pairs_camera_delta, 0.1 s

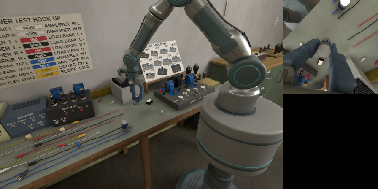R -43 19 910, 5 87 49, -91 -16 39, 33. Base. Camera 589, -7 -87 -49

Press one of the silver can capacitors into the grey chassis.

position x=+42 y=-28 z=+18 rotation rx=-0.5 ry=-7.5 rz=-5.0 grip=-33 | base forward=+0 left=+0 turn_left=+0.0
